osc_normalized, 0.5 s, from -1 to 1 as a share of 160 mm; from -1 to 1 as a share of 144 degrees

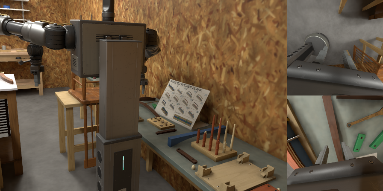R 580 -511 121, 0 0 -100, 1 -100 0, 43. L 452 311 290, 0 0 -100, 95 -32 0, 48. Base. Camera -1185 491 667, 83 -49 -27, -49 -87 5

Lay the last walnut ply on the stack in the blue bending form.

[-0.165, -0.020, -0.385, 0.000, 0.000, 0.000, 0.22, 0.000, 0.000, 0.000, 0.000, 0.000, 0.000, 0.13, 0.000, 0.000, 0.000]
